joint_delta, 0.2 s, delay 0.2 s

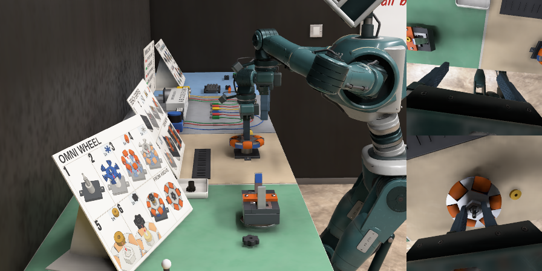R joints 92 31 -102 106 90 -80 67, 421 -94 923, -1 0 -100, 13 -99 0, 32. L joints 114 67 -93 126 -70 100 -119, 339 259 1088, 0 0 -100, 0 -100 0, 110. Torso joints 404. Base. Camera 258 1963 1454, 15 -96 -25, -99 -15 -2

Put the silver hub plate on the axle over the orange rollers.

R496500499496496503497514 L499499500499500500499500 B500500500
